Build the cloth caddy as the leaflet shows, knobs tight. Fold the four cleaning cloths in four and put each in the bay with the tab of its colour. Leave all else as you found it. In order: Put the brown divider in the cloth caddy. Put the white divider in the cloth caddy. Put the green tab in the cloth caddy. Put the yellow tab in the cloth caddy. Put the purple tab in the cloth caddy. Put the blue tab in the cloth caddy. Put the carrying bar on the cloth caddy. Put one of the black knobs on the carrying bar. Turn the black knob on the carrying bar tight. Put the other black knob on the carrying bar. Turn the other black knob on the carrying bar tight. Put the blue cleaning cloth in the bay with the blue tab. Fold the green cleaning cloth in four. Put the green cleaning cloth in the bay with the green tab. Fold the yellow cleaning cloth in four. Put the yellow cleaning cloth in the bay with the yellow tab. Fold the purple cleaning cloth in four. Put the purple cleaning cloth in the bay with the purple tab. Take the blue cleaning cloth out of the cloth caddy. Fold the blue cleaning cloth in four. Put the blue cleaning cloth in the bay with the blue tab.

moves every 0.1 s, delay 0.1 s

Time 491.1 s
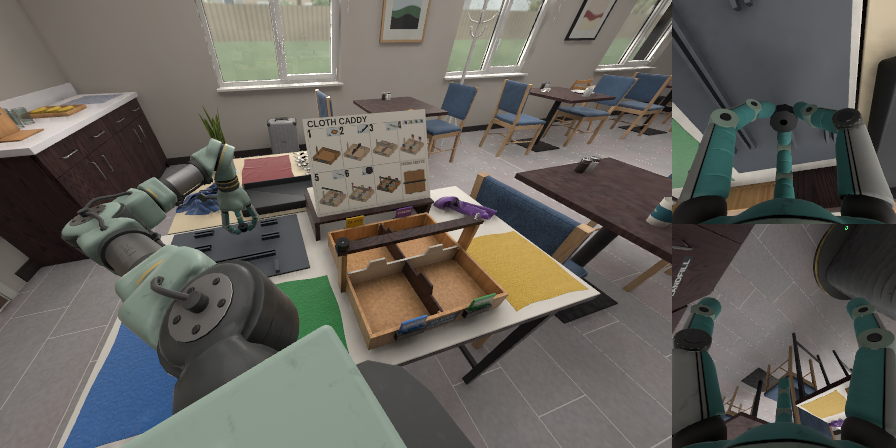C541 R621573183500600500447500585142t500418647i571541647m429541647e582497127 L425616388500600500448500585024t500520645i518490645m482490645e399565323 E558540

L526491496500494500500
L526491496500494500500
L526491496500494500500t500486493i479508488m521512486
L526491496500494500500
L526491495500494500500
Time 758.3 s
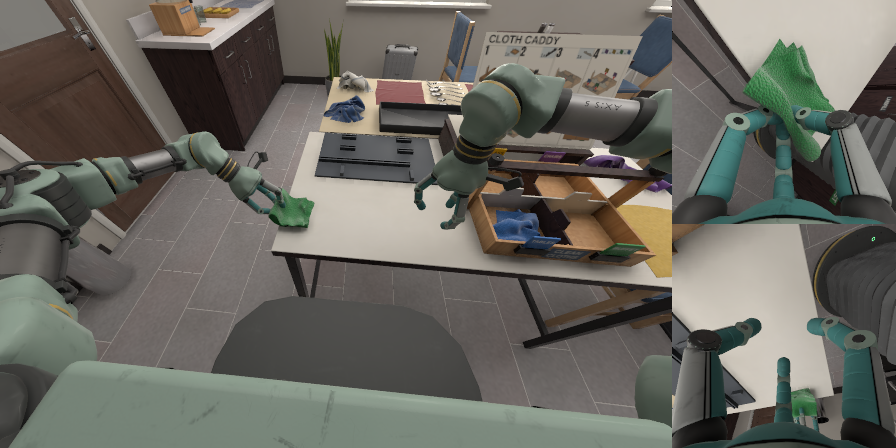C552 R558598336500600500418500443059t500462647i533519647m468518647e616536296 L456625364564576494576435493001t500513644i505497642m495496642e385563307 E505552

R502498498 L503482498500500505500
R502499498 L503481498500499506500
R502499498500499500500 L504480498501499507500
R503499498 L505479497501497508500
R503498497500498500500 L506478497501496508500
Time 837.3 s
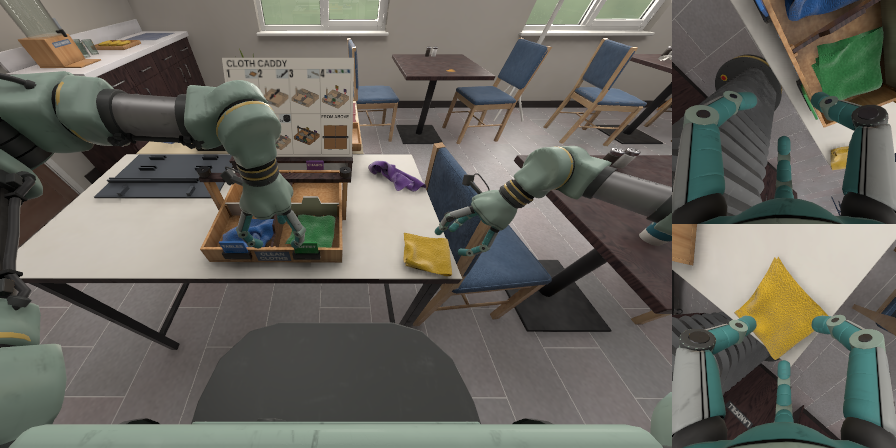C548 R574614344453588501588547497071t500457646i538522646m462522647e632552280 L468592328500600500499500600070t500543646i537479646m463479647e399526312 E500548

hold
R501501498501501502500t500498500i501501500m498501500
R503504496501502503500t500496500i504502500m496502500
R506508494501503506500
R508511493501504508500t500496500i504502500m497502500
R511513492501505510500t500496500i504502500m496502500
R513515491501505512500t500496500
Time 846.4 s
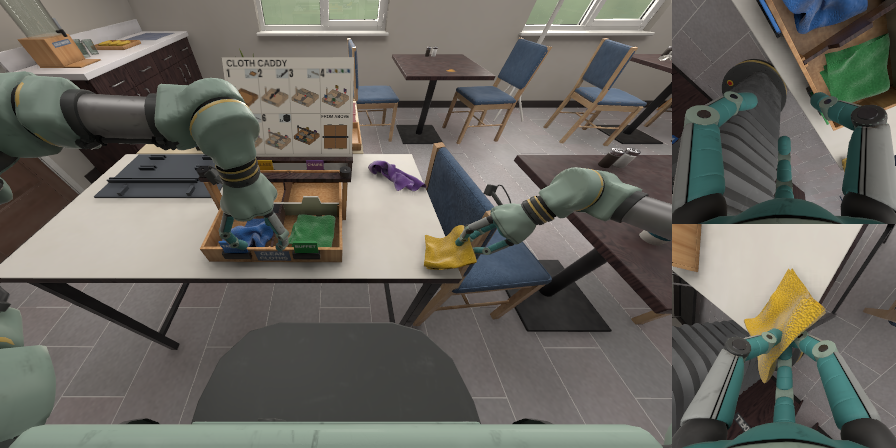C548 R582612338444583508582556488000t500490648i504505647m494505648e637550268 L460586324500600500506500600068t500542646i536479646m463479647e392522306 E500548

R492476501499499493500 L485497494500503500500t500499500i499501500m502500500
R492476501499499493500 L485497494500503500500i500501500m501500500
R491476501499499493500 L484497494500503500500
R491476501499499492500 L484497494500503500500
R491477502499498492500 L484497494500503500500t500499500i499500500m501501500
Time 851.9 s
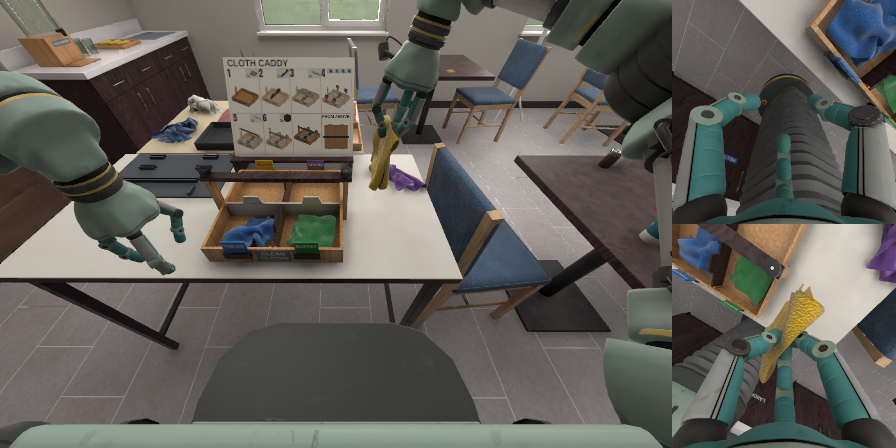C548 R526555367479598500598521500000t500490648i504505647m494505648e582512313 L418585311500600500534500594060t500538647i533481646m467481646e362531270 E500548

hold
B501502500
B506510500
B514522500
B522535500
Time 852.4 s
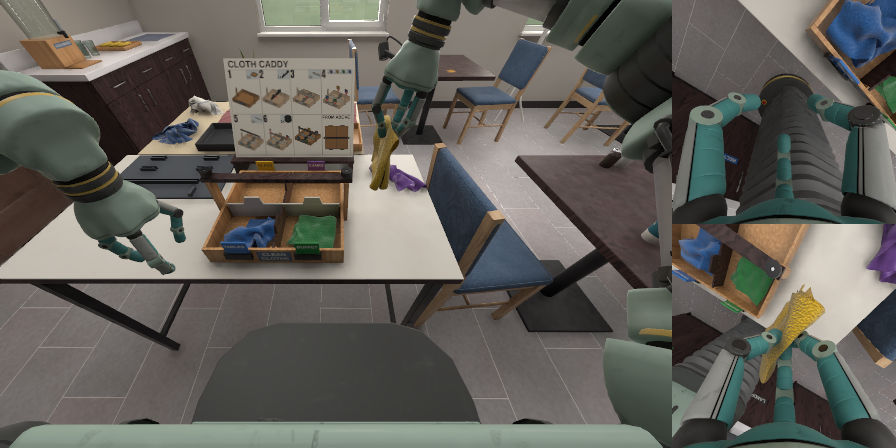C548 R524555368478598500598522500000t500490648i504505647m494505648e578512316 L416584313499600500534500594060t500538647i533481646m467481646e358531272 E500548

B528546501
B532553501
B534556501
B534555501
B531552501
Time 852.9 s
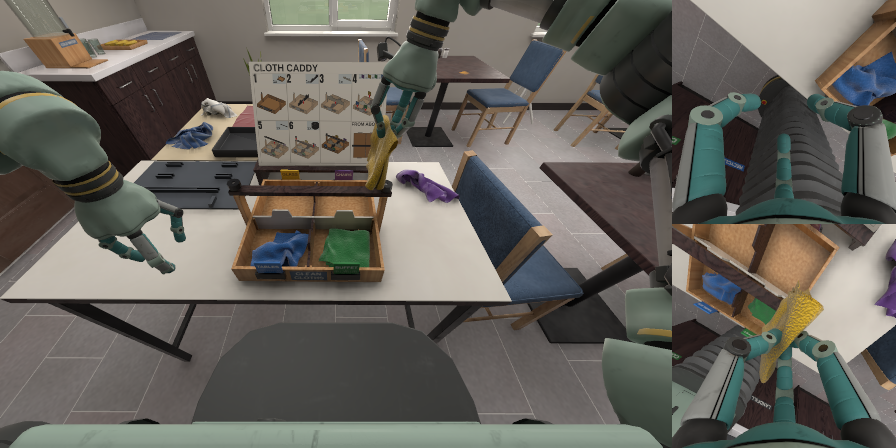C549 R521559368479598500598521501000t500490648i504505647m494505648e579515315 L414589312501600500533500594060t500538647i533481646m467481646e359534269 E500548

B527544501
B521535500
B514523500
hold
hold
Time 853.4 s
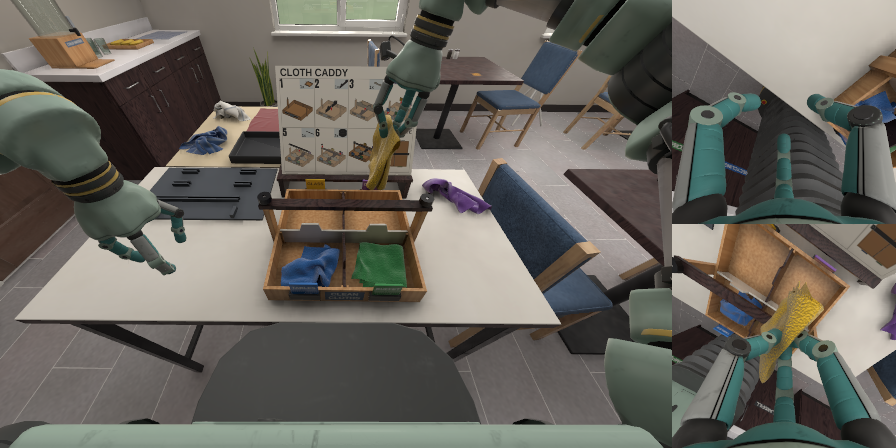C548 R529558367480598499598520502000t500490648i504505647m494505648e589515313 L423589309501600500532500595060t500538647i533481646m467481646e369534266 E500548

hold
hold
R497500501
hold
hold
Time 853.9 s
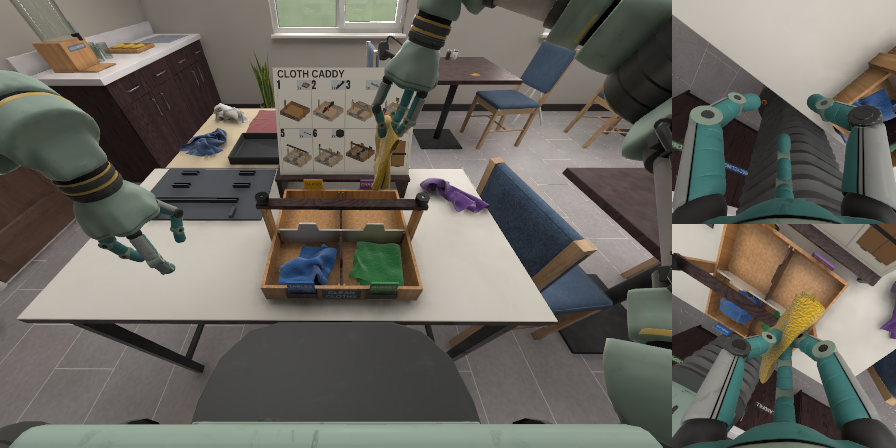C548 R527557366479598500598521500000t500490648i504505647m494505648e583514313 L420587311500600500534500594060t500538647i533481646m467481646e363532269 E500548

hold
hold
hold
hold
hold
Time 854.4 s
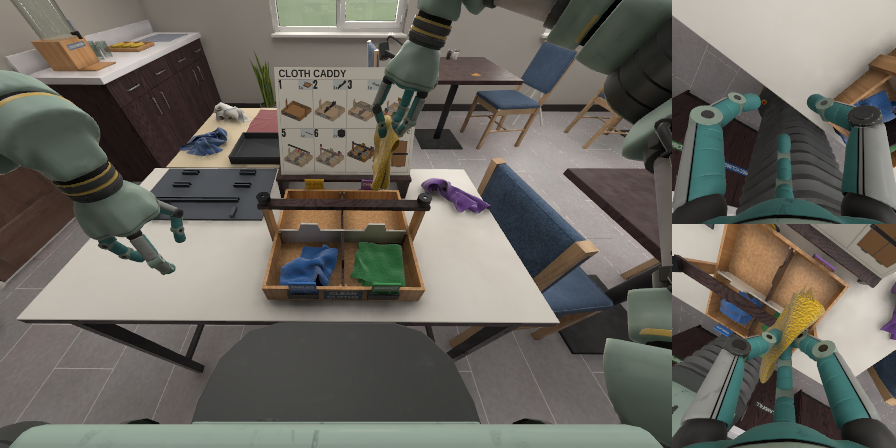C548 R528556365479598500598521500000t500490648i504505647m494505648e585514312 L421586310500600500534500594060t500538647i533481646m467481646e364532268 E500548

hold
hold
hold
hold
hold
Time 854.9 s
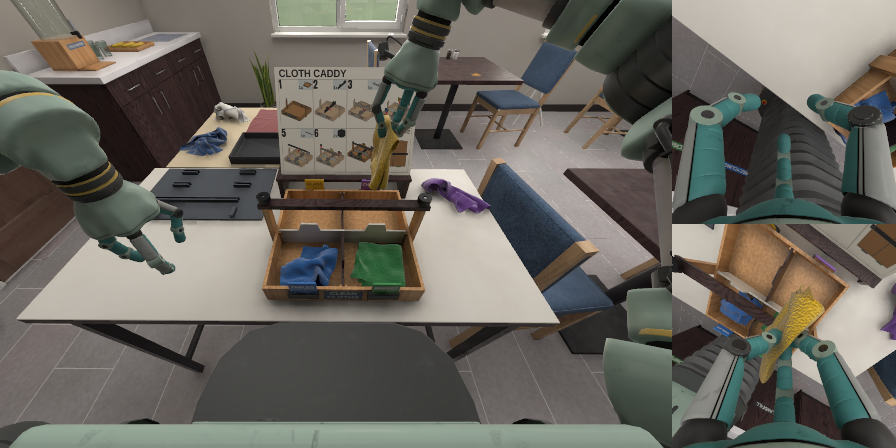C548 R525556367479598500598521500000t500490648i504505647m494505648e582513313 L418586311500600500534500594060t500538647i533481646m467481646e361531270 E500548

hold
hold
hold
hold
hold
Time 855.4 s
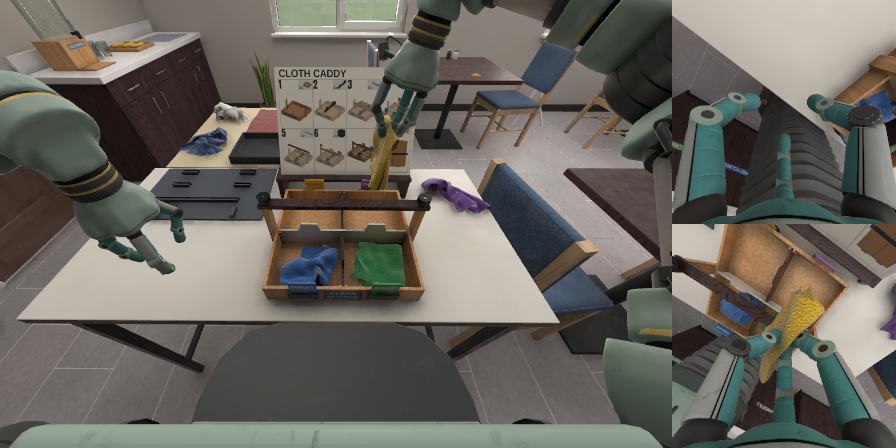C548 R528557366479598500598521500000t500490648i504505647m494505648e585514312 L421587310500600500534500594060t500538647i533481646m467481646e364532268 E500548

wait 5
R498500500
R494501501
R488504503
R483505504
R479507506
R476507507
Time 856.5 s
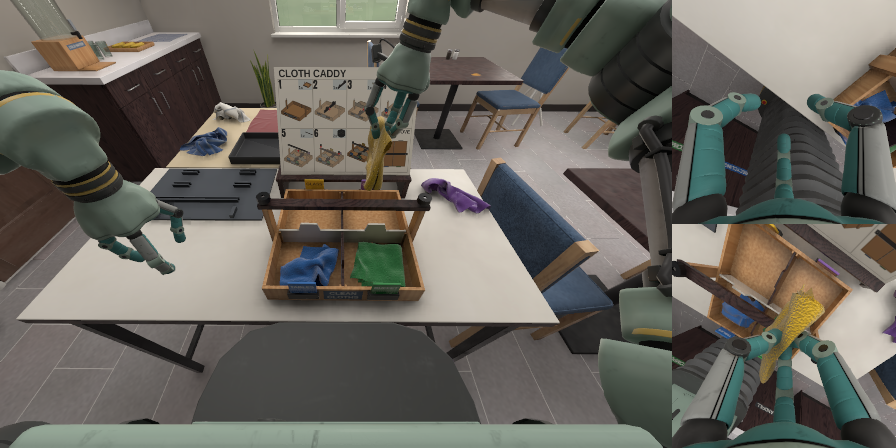C548 R524558367479598500598521500000t500490648i504505647m494505648e581515314 L421587310500600500534500594060t500538647i533481646m467481646e364532268 E500548

R474508507
R473509507
R473510507
R472509508
R472509507
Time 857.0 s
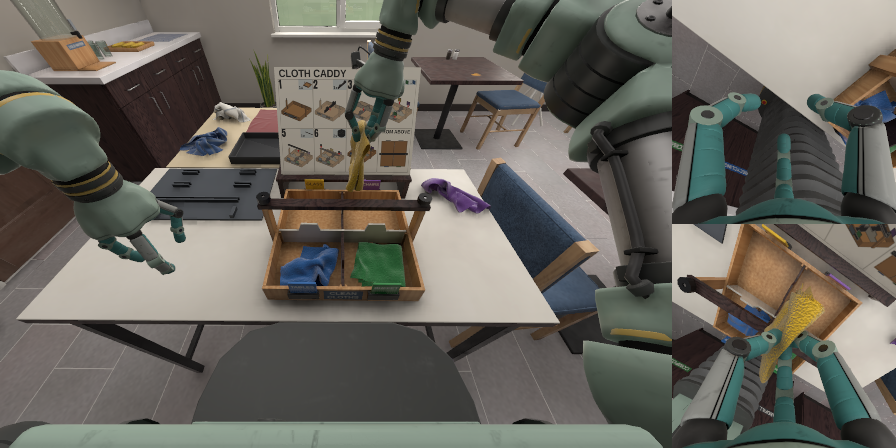C548 R513562370479598500598521500000t500490648i504505647m494505648e571517317 L421587310500600500534500594060t500538647i533481646m467481646e365532268 E500548

R473510507
R474511505
R475512503
R476513501
R477514499
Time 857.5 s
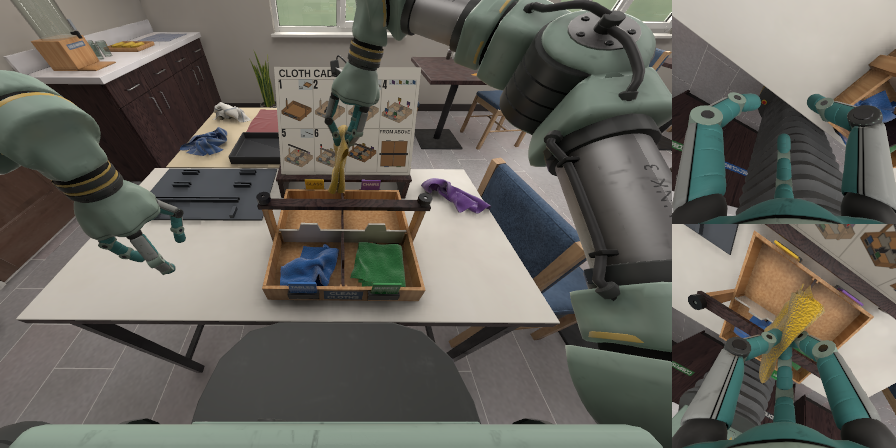C548 R500565374479598500598521500000t500490648i504505647m494505648e558519321 L418586312500600500534500594060t500538647i533481646m467481646e361531270 E500548

R477514498
R477514499
R476514499
R477515498
R477514498
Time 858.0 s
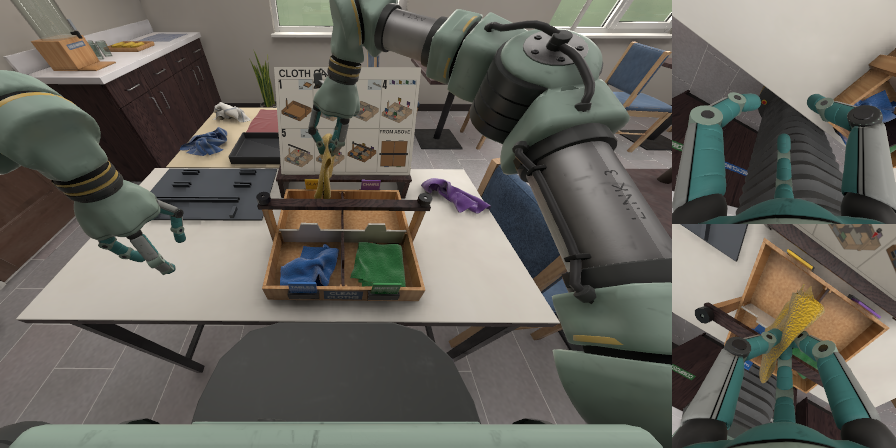C548 R494572373479598500598521500000t500490648i504505647m494505648e554523321 L421587310500600500534500594060t500538647i533481646m467481646e365532268 E500548

R477514498
R477514498
R477515498
R477514498
R477514498
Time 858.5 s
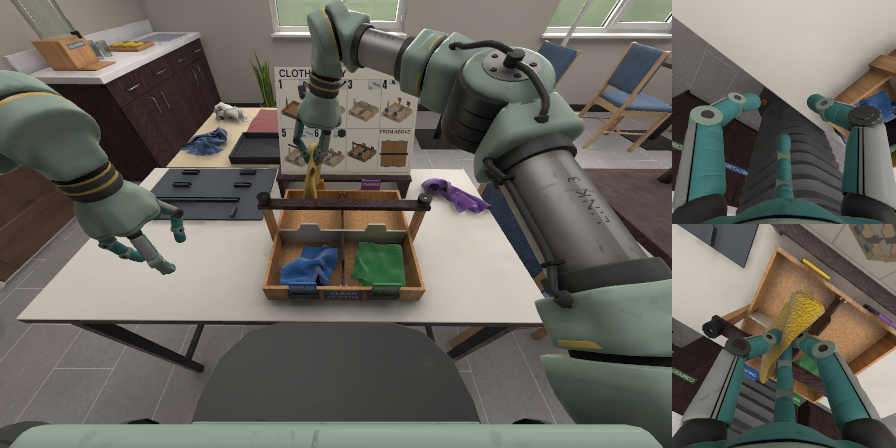C548 R485578373479598500598521500000t500490648i504505647m494505648e546527322 L421587310500600500534500594060t500538647i533481646m467481646e365532268 E500548

R478514498
R479515498
R481515498
R484515498
R487516498
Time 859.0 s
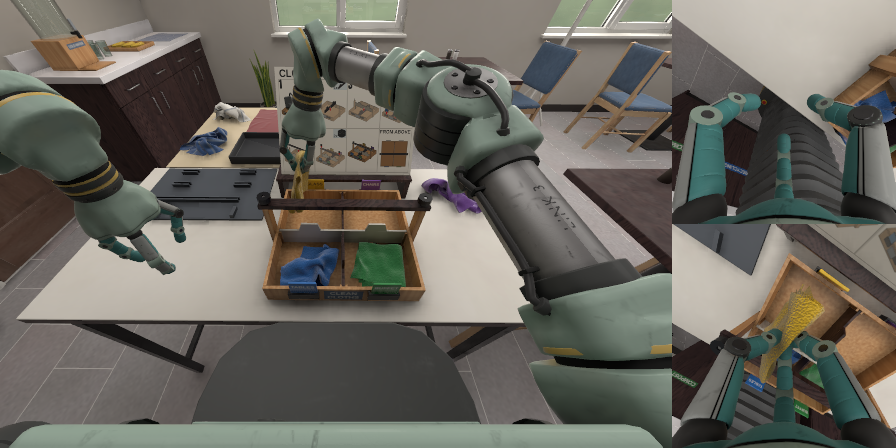C548 R476584373479598500598521500000t500490648i504505647m494505648e538532322 L421587310500600500534500594060t500538647i533481646m467481646e365532268 E500548

R491516498
R493516498
R494517498
R494516498
R495516498
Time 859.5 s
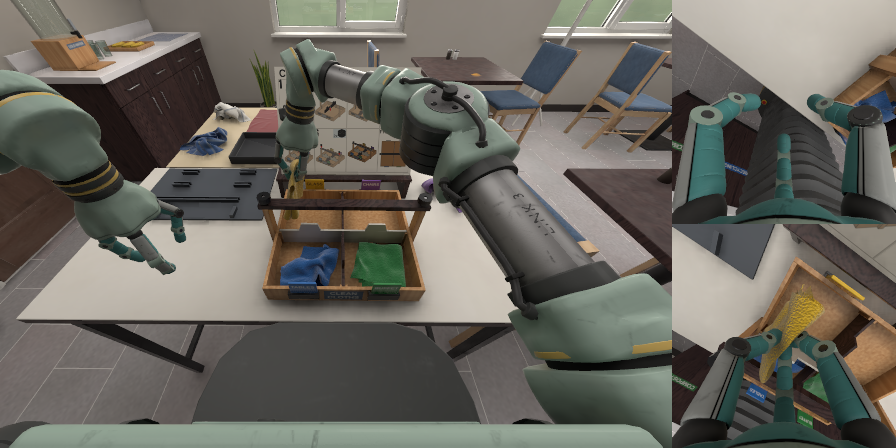C548 R473591373479598500598521500000t500490648i504505647m494505648e535536322 L421587310500600500534500594060t500538647i533481646m467481646e365532268 E500548

R495516498
R497516498
R498515498
R500514498
R501513497
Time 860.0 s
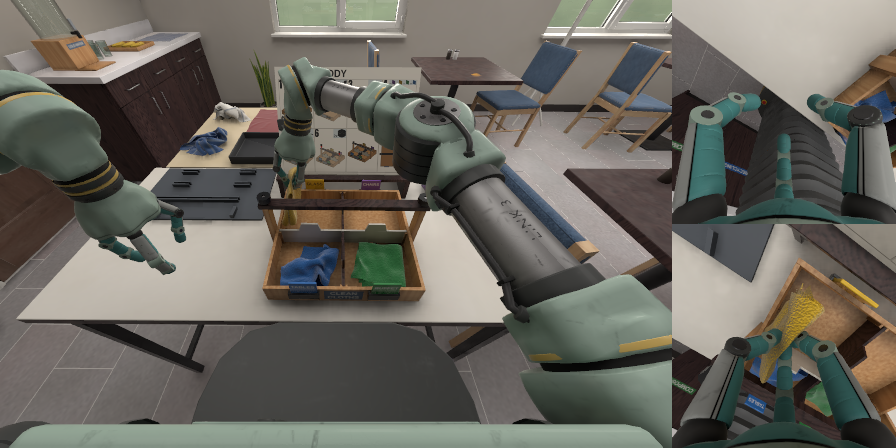C548 R468596374479598500598521500000t500490648i504505647m494505648e530539323 L418586311500600500534500594060t500538647i533481646m467481646e362531270 E500548

R502513498
R502513498
R502513498
R503513498
R504512498
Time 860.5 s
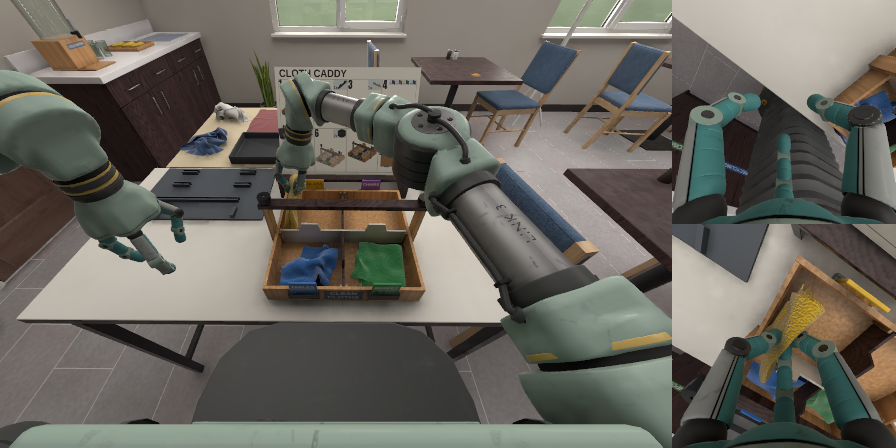C548 R471602373479598500598521500000t500490648i504505647m494505648e534542323 L421587310500600500534500594060t500538647i533481646m467481646e365532268 E500548

R506510498
R507509497
R510507497
R511507497
R512506498
